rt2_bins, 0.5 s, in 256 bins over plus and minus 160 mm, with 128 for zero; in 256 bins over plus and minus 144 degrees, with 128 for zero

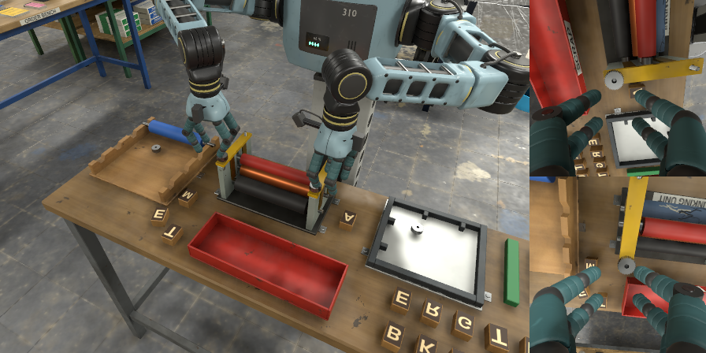R 526 -123 996, -1 -1 -100, -15 99 -1, 36, tips 19 -26 131, 19 26 131, -19 26 131, -19 -26 131. L 505 146 990, -1 0 -100, -99 12 1, 36, tips 19 27 131, 19 -26 131, -19 -26 131, -19 26 131. Base. Camera 1025 273 1469, -65 -35 -67, -46 89 -1

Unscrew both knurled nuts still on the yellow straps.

0 129 131 104 128 128 123 173 128 128 128 128 128 128 128 128 128 128 128 128 133 123 106 128 128 116 172 128 128 128 128 128 128 128 128 128 128 128 128 128 128 128
